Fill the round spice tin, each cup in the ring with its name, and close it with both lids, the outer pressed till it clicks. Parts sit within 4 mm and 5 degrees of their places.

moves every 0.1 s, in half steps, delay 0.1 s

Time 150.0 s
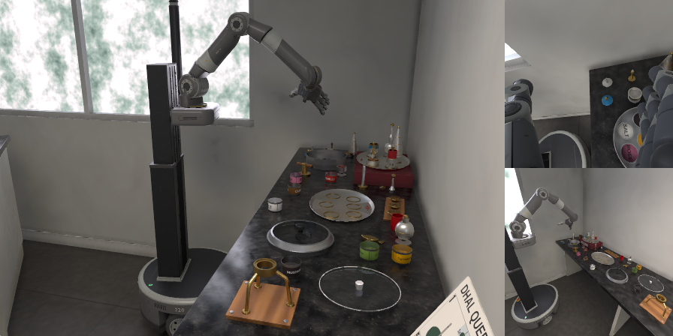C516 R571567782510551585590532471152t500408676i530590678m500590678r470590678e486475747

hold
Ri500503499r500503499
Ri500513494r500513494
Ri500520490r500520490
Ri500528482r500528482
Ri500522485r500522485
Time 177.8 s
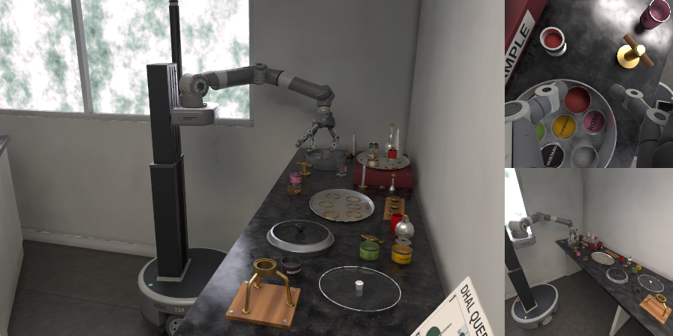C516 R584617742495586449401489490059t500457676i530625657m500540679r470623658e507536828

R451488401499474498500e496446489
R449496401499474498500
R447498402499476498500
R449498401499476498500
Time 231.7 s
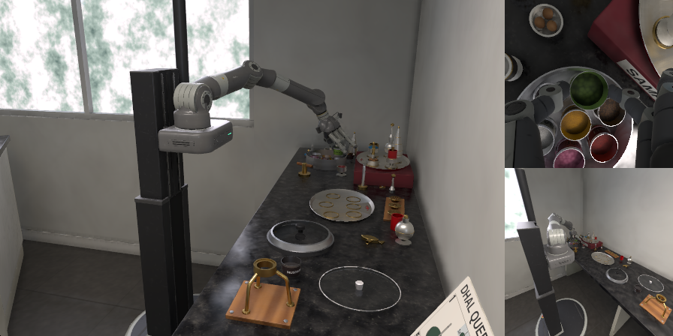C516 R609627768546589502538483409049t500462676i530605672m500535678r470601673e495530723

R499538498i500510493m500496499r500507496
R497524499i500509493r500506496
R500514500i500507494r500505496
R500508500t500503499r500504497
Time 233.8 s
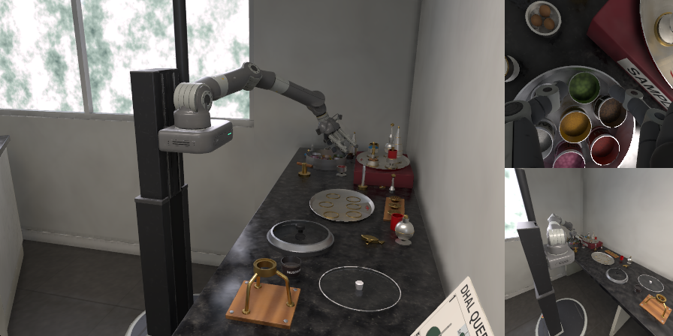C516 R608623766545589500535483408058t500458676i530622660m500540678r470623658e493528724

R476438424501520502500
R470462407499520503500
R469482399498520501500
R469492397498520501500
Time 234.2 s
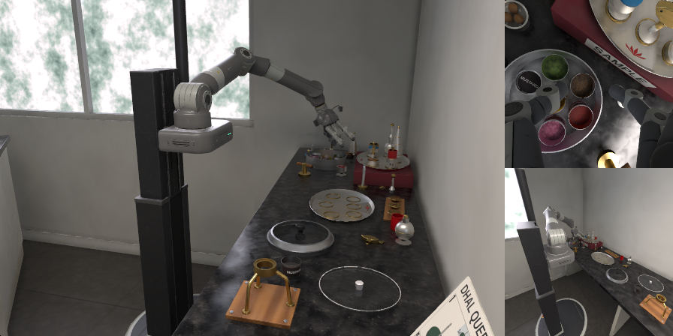C516 R602613747545589494521484404059t500458676i530624657m500540678r470624657e484512724

R466498395498520501500
R468500395500520500500
R469500397500520500500
R467498397500520500500
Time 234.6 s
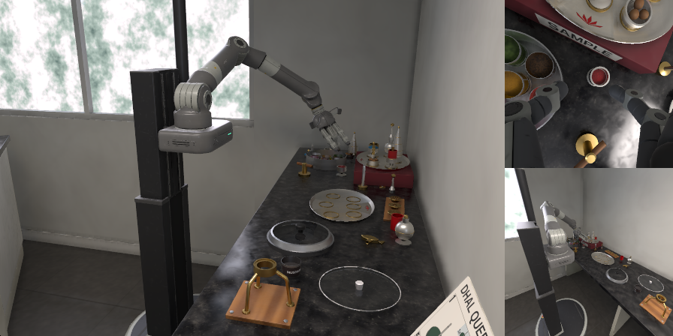C516 R595613727544589489508484402059t500458676i530624657m500540678r470624657e480504722

R466500395498520501500
R468500395497520499500
R469500397499520498500
R467500399499520498500
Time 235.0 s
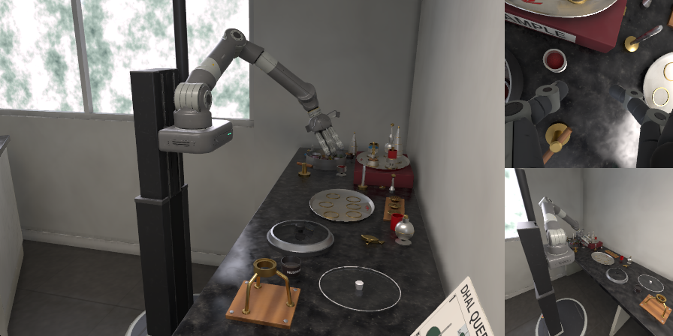C516 R588613703543589483493484401059t500458676i530624657m500540678r470624657e477496719

R469500397499520498500
R469500397499520498500
R469498397499520498500
R467498397499520498500
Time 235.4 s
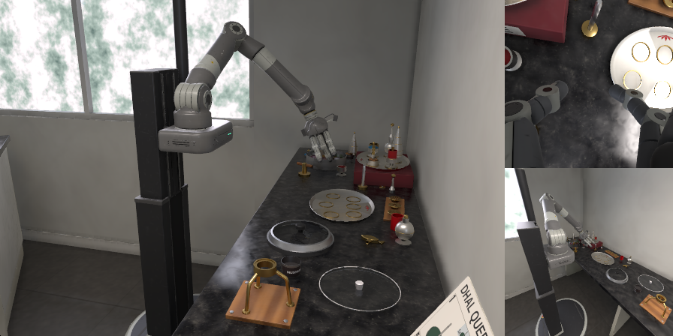C516 R581613680541588477478485404059t500458676i530624657m500540678r470624657e478489714

R467500399499520498500
R469500397497518499500
R469500397497518499500
R469500399499520498500
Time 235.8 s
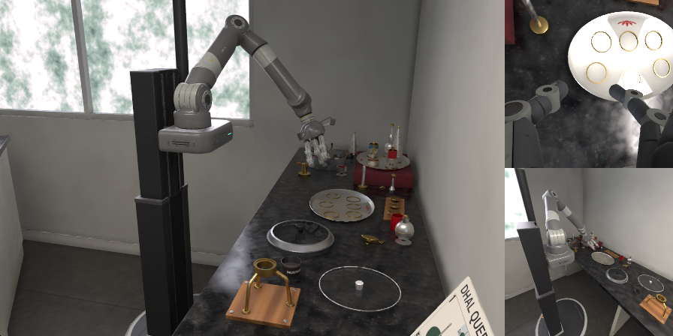C516 R573613657539587471464485408059t500458676i530624657m500540678r470624657e481483706

R469500397499520498500
R469500397500520500500
R469498397500520500500
R469498397500520500500
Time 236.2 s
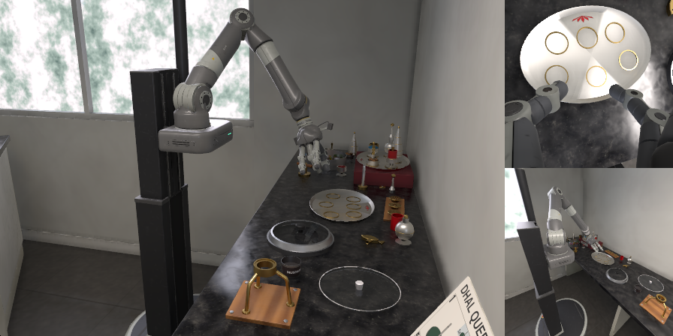C516 R565612631534587465448486415059t500458676i530624657m500540678r470624657e489476692

R467500399501520502500
R467500397501520502500
R469500397501520502500
R469498397501520502500
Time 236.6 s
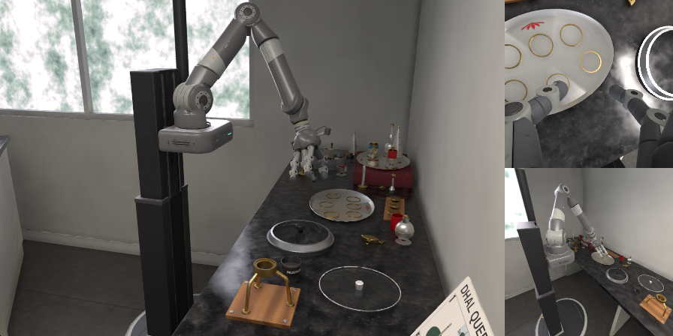C516 R558612611529588461438486423059t500458676i530624657m500540678r470624657e495473681

R469498397503520503500
R469500397503520503500
R470500396503520503500
R471498398505522502500
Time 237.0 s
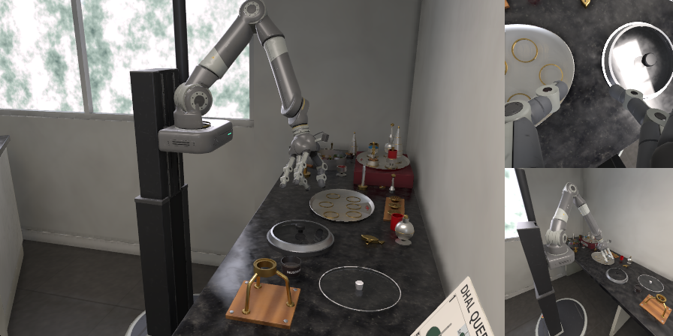C516 R551613588521589460427487433059t500458676i530624657m500540678r470624657e501472666

R469498397505522502500
R469498397506520504500
R469498397506520504500
R469498397505520502500
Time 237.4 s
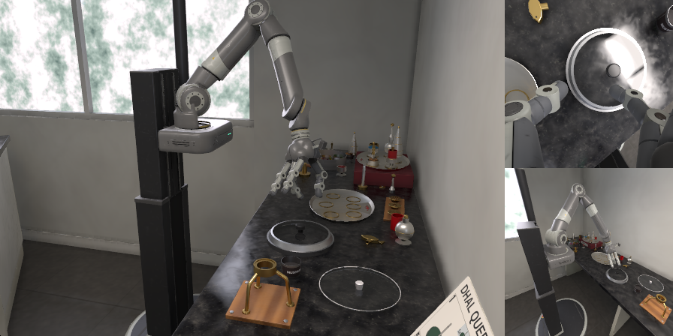C516 R544612565512591461417487445059t500458676i530624657m500540678r470624657e507473652

R469500397505520502500
R469500397506520504500
R470498396505520502500
R470498396507520502500
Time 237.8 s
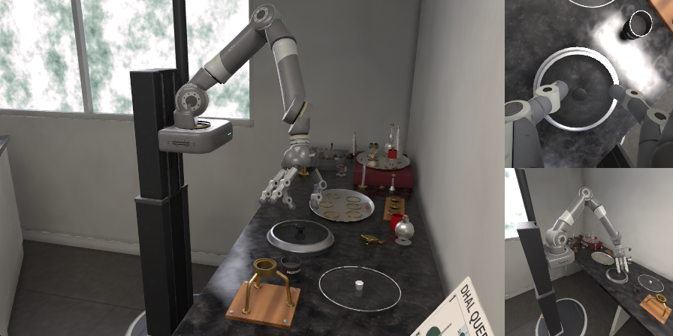C516 R536612539503594465409488460059t500458676i530624657m500540678r470624657e515481634

R468498395507520502500
R468500395504520501500
R469502397504520501500
R470504400504520501500
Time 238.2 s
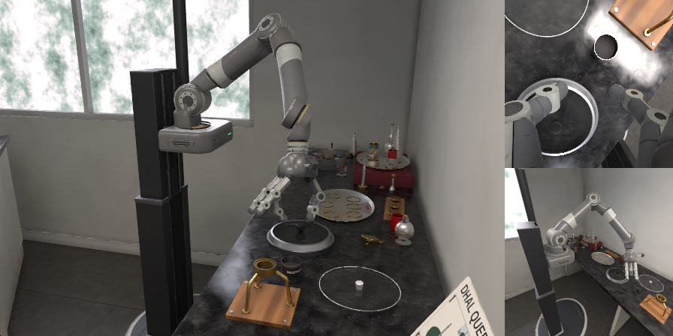C516 R528612516496595470404488474059t500458676i530624657m500540678r470624657e519490617

R471514410502518499500
R476524426502516499500
R486528454500512500500
R494528477499506498500
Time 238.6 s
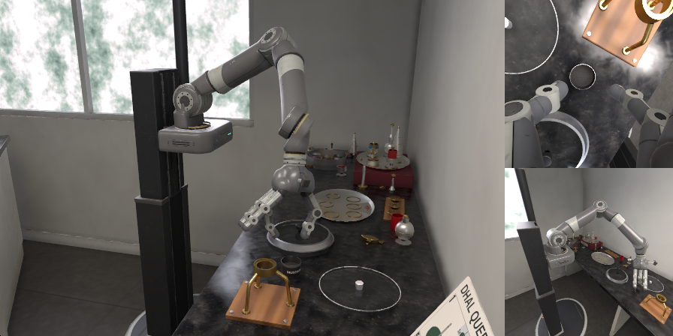C516 R523617500492596473402488486059t500458676i530624657m500540678r470624657e520501604

R497518492
hold
R501500502498500501500
hold
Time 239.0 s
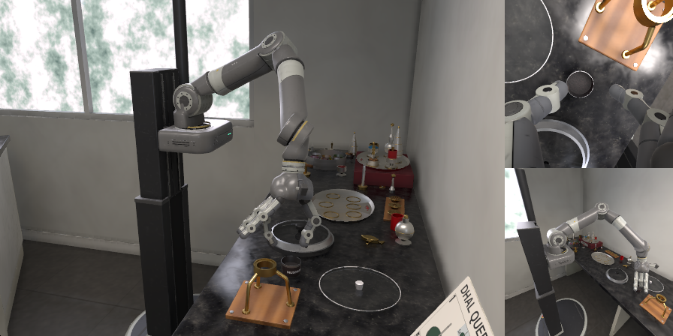C516 R523619499493596472401489487059t500458676i530624657m500540678r470624657e521503602

hold
R506526500502500499500t500497500m500503500
R513554500
R511566501
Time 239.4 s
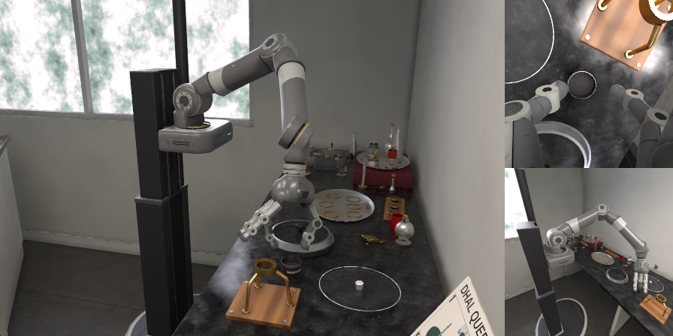C516 R524623499493596473401489487061t500457676i530624657m500541678r470624657e521504602

R504560499
R499542503
R498524501
hold
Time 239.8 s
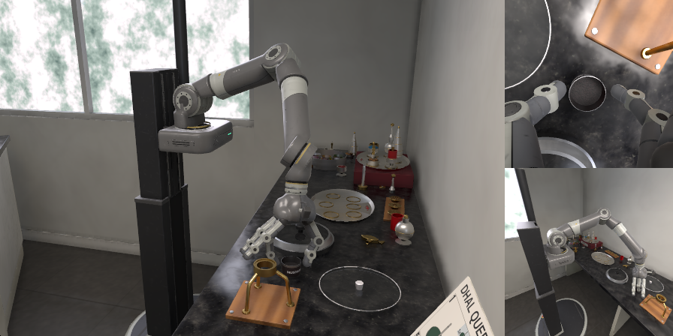C516 R525635499493596473401489487064t500455676i530624657m500542678r470624657e523512599

hold
R498500501
hold
Rt500504500m500496500
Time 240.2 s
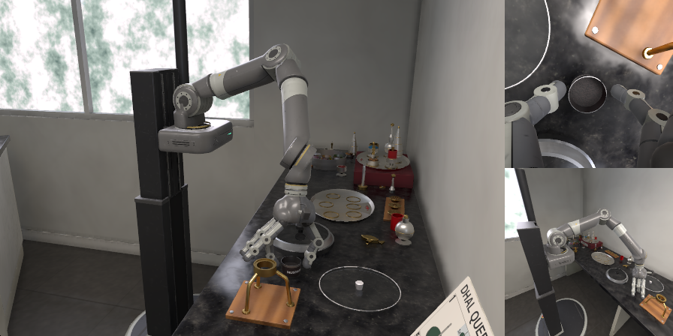C516 R524636499493596473401489487064t500455676i530624657m500542678r470624657e523512598

Rt500505500m500495500
Rt500505500m500495500
Rt500505500m500495500
Rt500505500m500495500
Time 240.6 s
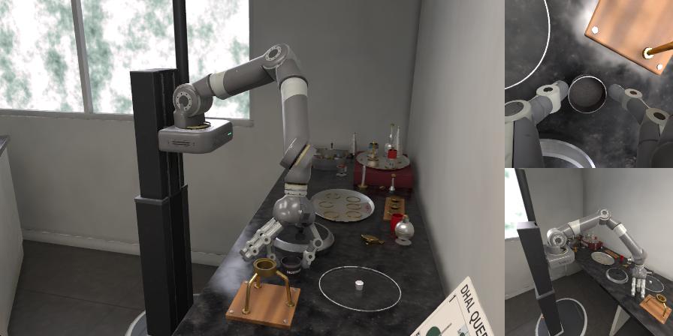C516 R525636499493596473401489487054t500460676i530624657m500537678r470624657e523512598

Rt500505500m500495500
Rt500502500m500494500
Rt500502499i500499501m500496499r500499501
Rt500505499i500496504m500492498r500494505
Ri500493506r500493506
Rt500507499i500491507m500492498r500492506
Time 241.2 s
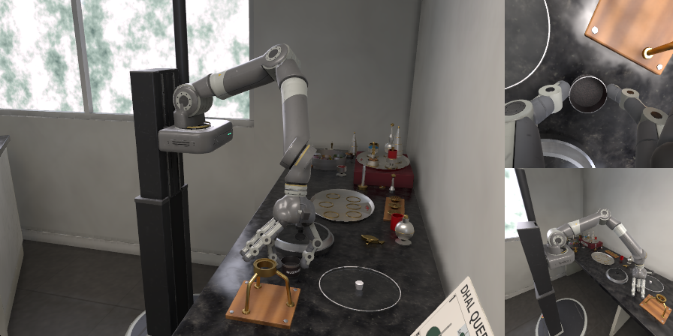C516 R524635499493596473401489487049t500462676i530624658m500534678r470623658e523512598

R500496500i500492506r500492506
R500488500i500496503r500492506
R500466500t500506499r500492505
R501442504500498500500i500502499r500492505
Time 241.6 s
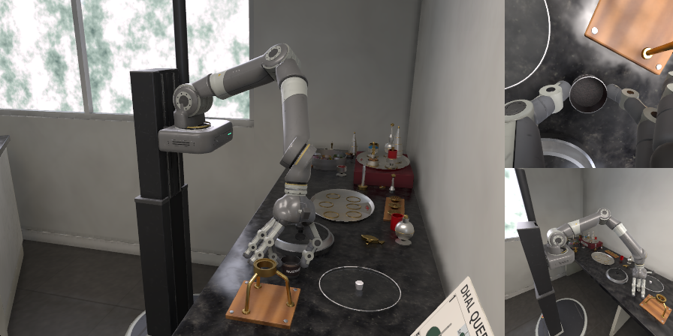C516 R525634499493596473401489487048t500463676i530609669m500534678r470613666e523512598

R505420520500488500500r500492505
R509412539500478500500r500493504
R516426564500474500500r500494503
R522450588501472502500
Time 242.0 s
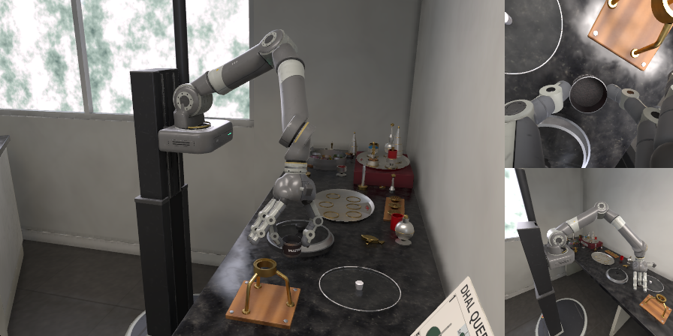C516 R526616505497596472404489476048t500463676i530611668m500534678r470603672e518494608

R526470601501472502500
R526484605502472499500
R524494606503472501500
R525498603501472502500
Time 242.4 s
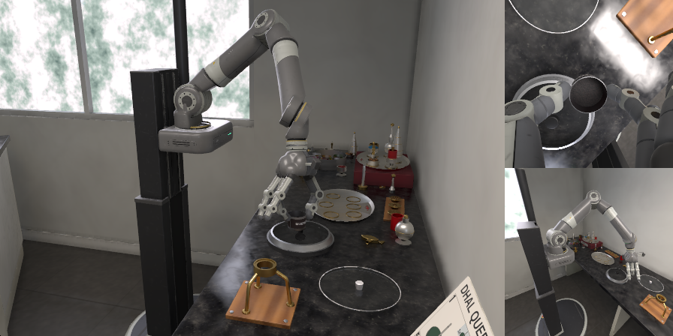C516 R532610527503596472411489455048t500463676i530611668m500534678r470600673e512480623

R528500605500472500500
R526500605502472499500
R523500604503472501500
R525500603501472502500
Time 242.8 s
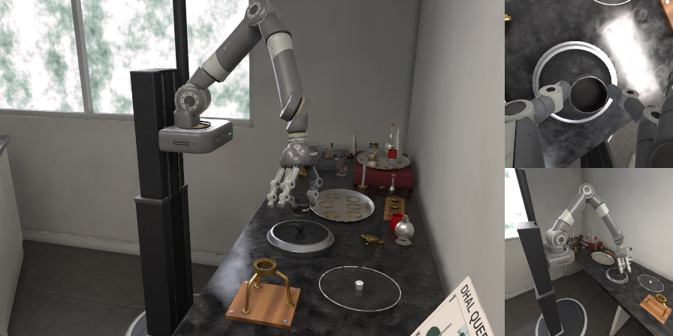C516 R538610551509596473423489437048t500463676i530611668m500534678r470600673e506472634

R528500605500472500500
R526500605502472499500
R525500603503472501500
R525500603503472501500
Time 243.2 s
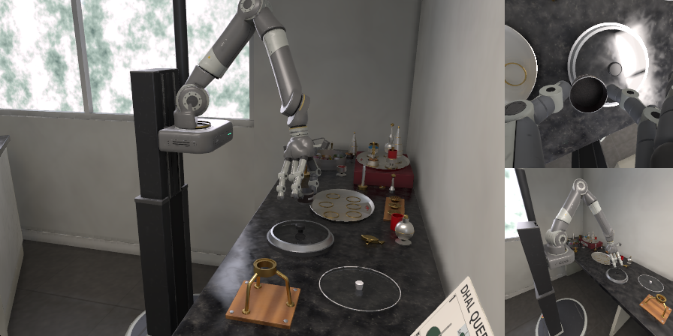C516 R543610571514596475437489423048t500463676i530611668m500534678r470600673e501468642

R528500605500472500500
R525500603500472500500
R525500603502472499500
R526500605502472499500
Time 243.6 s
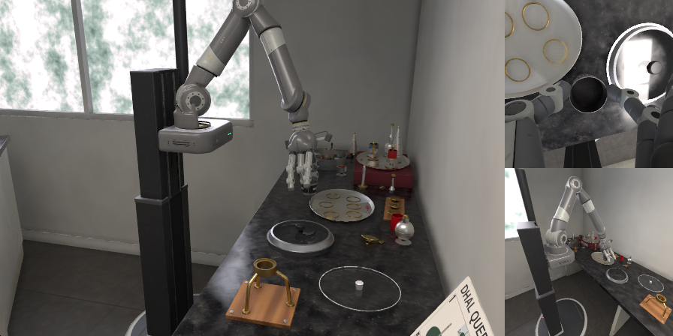C516 R549611594518596478455488411048t500463676i530611668m500534678r470600673e496465651

R525500603500472500500
R526500605500472500500
R526500605503472501500
R527498603503472501500
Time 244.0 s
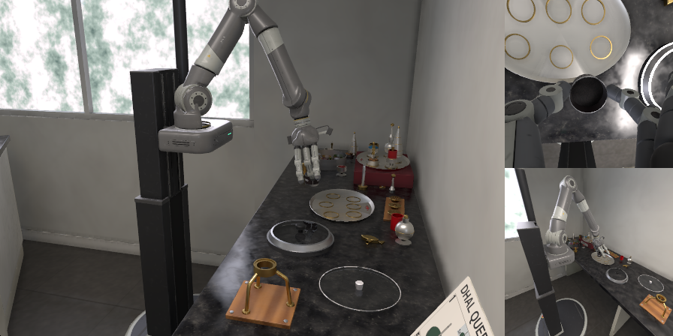C516 R555611618523596482476488404048t500463676i530611668m500534678r470600673e492464661

R526498601502472499500
R525500603502472499500
R526500605500472500500
R525500603500472500500
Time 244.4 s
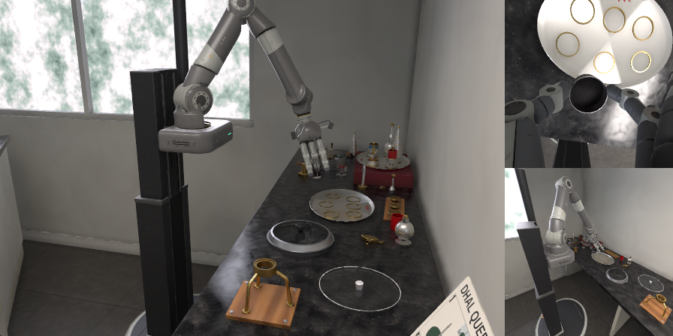C516 R562611644526596489500489401048t500463676i530611668m500534678r470600673e488465671

R528500605502472499500
R527498603502470499500
R525498603502470499500
R525500603502472499500
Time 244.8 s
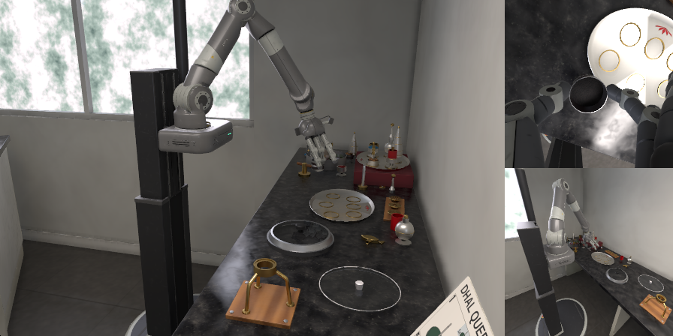C516 R568611668527596495522489403048t500463676i530611668m500534678r470600673e488467678

R527500603500472500500
R527500603500472500500
R526498605502472499500
R525498603502472499500
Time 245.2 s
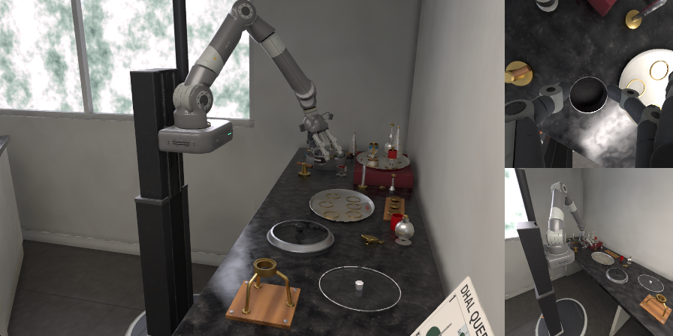C516 R574611688527596500540489409048t500463676i530611668m500534678r470600673e489471684

R527498603502472499500
R527500603502472499500
R527500603502472499500
R527498603502472499500
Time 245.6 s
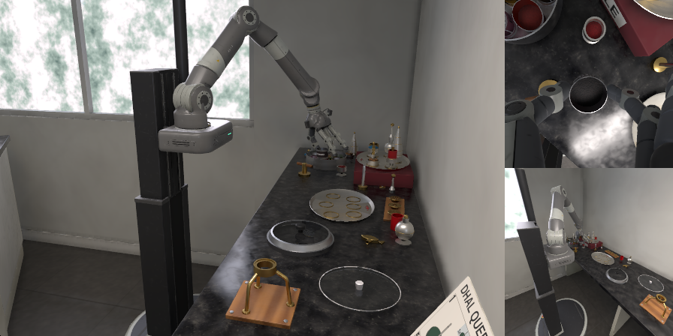C516 R581611714526596507561489421048t500463676i530611668m500534678r470600673e493478691

R527498603502472499500
R525500603502470499500
R528500605502470499500
R527500603501472497500
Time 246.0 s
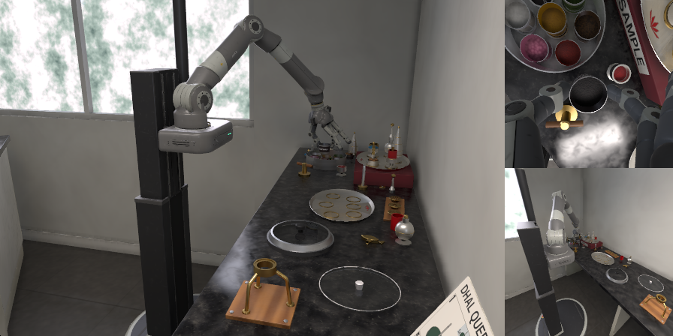C516 R587611738524596513577489437048t500463676i530611668m500534678r470600673e498487697

R527500603501472497500
R527498603502472499500
R527500603502472499500
R528506600502472499500
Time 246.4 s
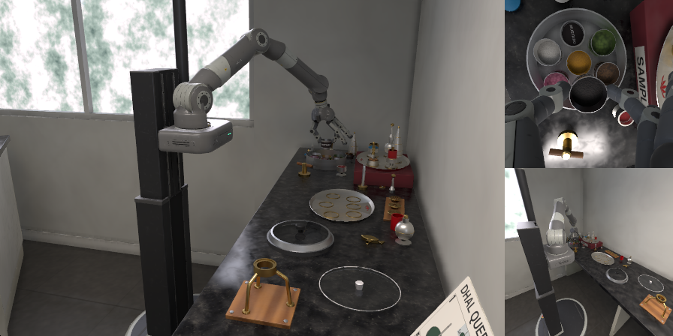C516 R593611761521596518589489455048t500463676i530611668m500534678r470600673e504501704

R524516589502476499500
R521524573502480499500
R513530549502484499500
R508528523502488499500
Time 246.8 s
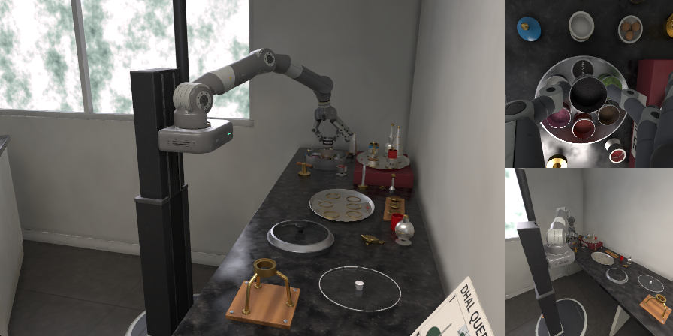C516 R597614778517596521595490470048t500463676i530611668m500534678r470600673e510518707

R505516507
hold
hold
hold
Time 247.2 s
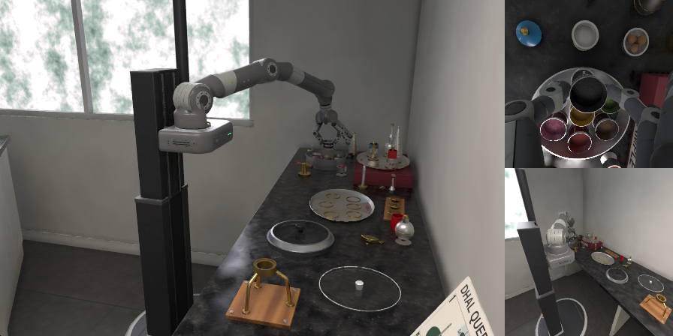C516 R598618782516596522596490475048t500463676i530611668m500534678r470600673e512524708

hold
R500526500
R498552501t500505499m500494499r500502499
R500562500t500504499i500502498m500495499r500504498
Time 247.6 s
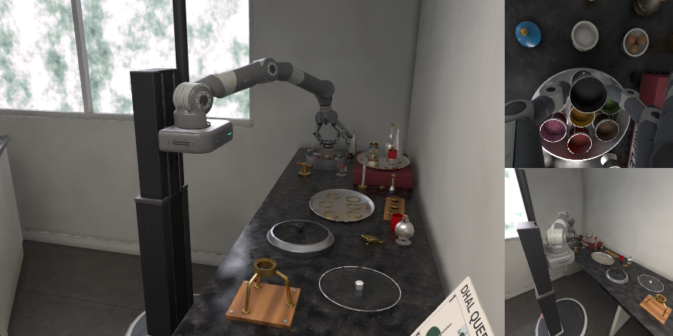C516 R598622782516596522596490475048t500463676i530611668m500534678r470600673e513528708

R500552500i500503498r500506497
R499538498t500503499m500495499r500507496
R500524500i500501499m500496499r500507496
R500514500i500503498r500506497
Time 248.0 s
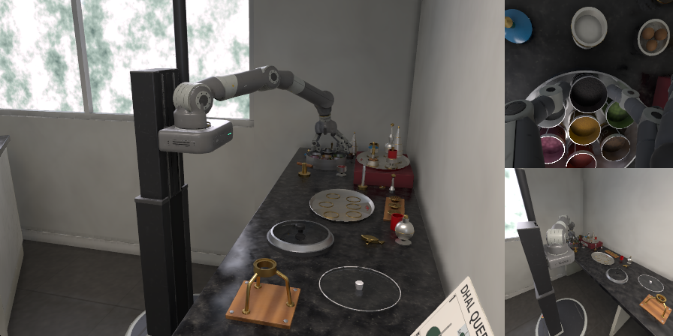C516 R598632782516596522596490475049t500463676i530614666m500534678r470606671e513533709

R499508498i500503497r500505497
R499502498i500506495r500503498
Rr500502498
Ri500506495
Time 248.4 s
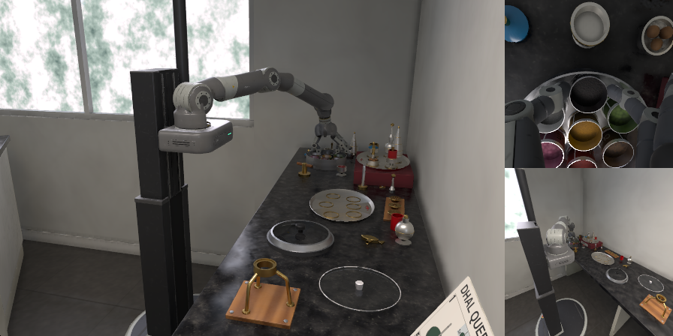C516 R598634782516596522596490475049t500463676i530613667m500535678r470613666e514534709

Rr500502499
R500500500t500502500i500505496m500497500
Rt500501500i500501499m500499500r500499500
Rt500499500i500499501m500501500r500498501
R500500500t500498500m500502500
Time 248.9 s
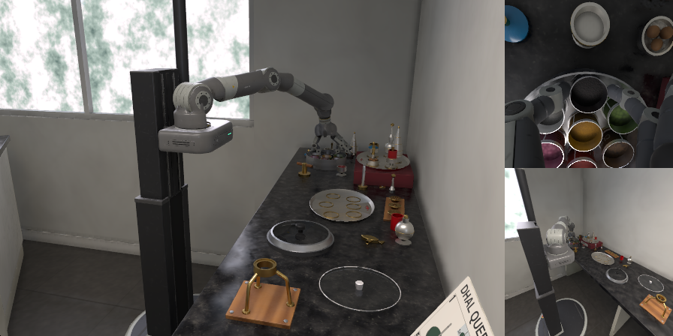C516 R598634782516596522596489475050t500462676i530613667m500535679r470613666e514535709

Rt500496500m500503500
Rt500496500m500504500
Ri500502498r500501499
hold
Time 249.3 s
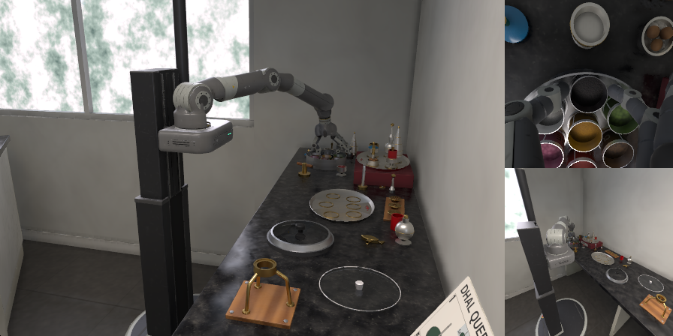C516 R598634782516596522596489475056t500459676i530613667m500539679r470613666e514535709

hold
hold
R499488498
R499472496
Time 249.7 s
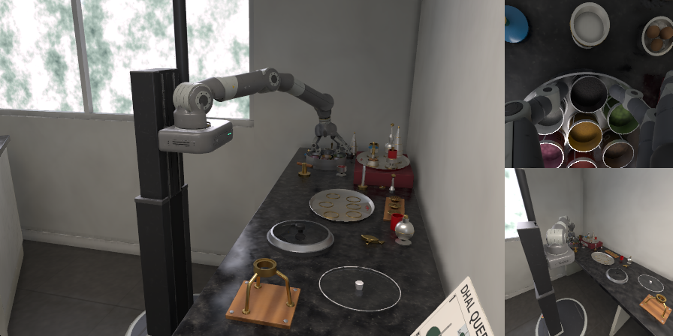C516 R598634782516596522596490475059t500458676i530609670m500540679r470614665e514534709

R499456498i500508494r500503498
R498448494500502500500i500506496r500507496
R495444468500508500500i500512491r500507495
R493444437500516500500i500508494r500507495
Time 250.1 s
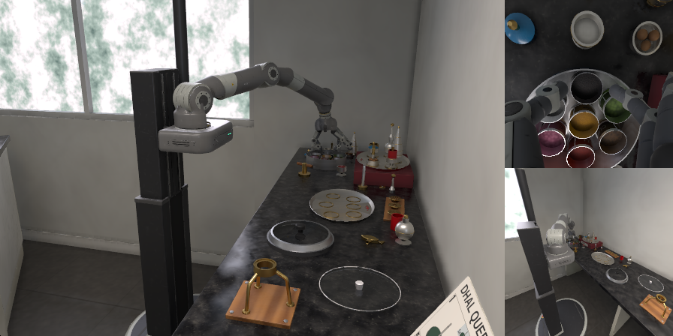C516 R598625780517596522596489474059t500458676i530613667m500540679r470619662e512522707

R490458410502520499500i500506495r500504496e475394477
R487478396503522501500i500506495r500503497
R488494392503522501500
R489500389504520499500
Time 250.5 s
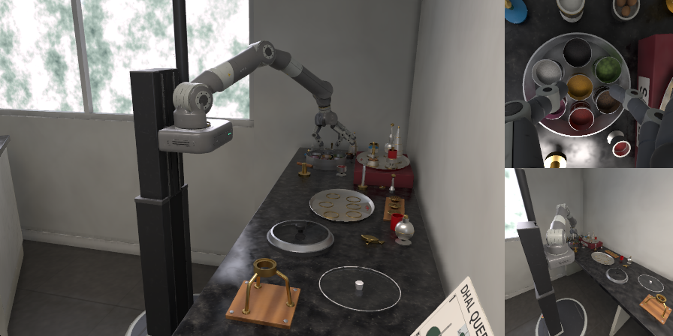C516 R596617760521595522591490459059t500458676i530620661m500540679r470623658e507500700

R489500388504520499500i500503497r500501499
R487500390504522499500
R487502390504522499500i500502498
R487502390506520498500i500504496
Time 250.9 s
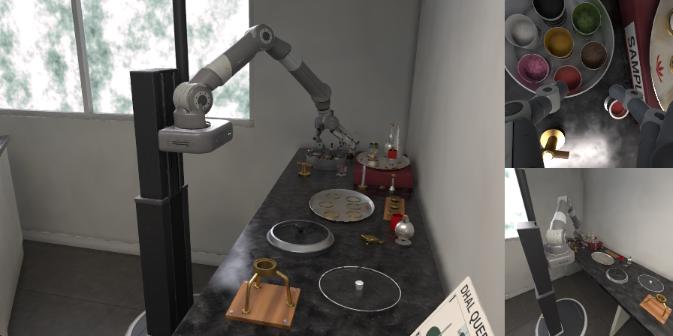C516 R594617739526594522584490446059t500458676i530622660m500540679r470624657e506490692

R487500390506520498500
R487500390505520496500
R488500392505520496500
R487500390505520496500
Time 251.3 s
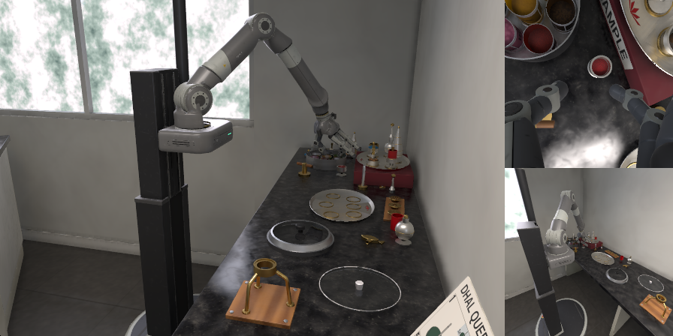C516 R590617711532592521572490432059t500458676i530622660m500540679r470625657e506478673

R489500389505522496500
R489500389505522496500
R489502394505520496500
R489502396504520494500
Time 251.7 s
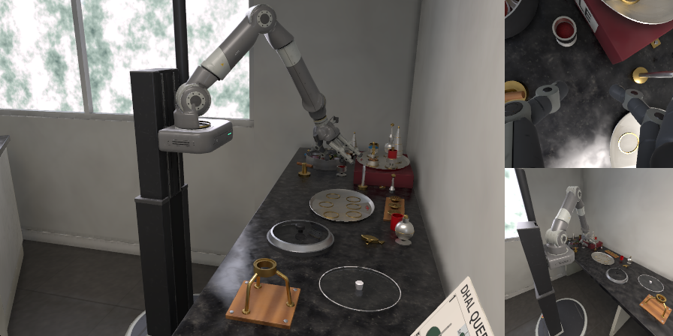C516 R588617687539590519560491420059t500458676i530622660m500540679r470625657e507473653

R489500394504520494500
R488500392505520496500
R488500392503520497500
R488502392503522497500
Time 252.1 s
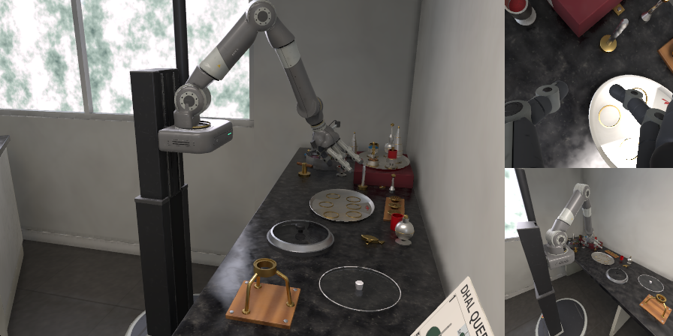C516 R585617663545588515546491412059t500458676i530622660m500540679r470625657e505472632

R488502392501522497500
R490500391502520499500
R490500391502520499500
R490500391502522499500
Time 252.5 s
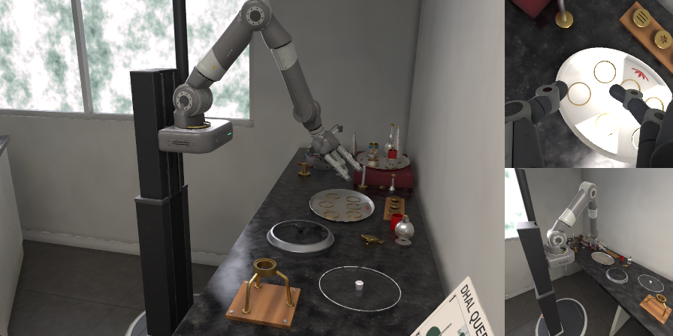C516 R583617642548587510533492406059t500458676i530622660m500540679r470625657e502472619

R488500392500522500500
R488502392499522503500
R491500393499522503500
R491500393501522502500
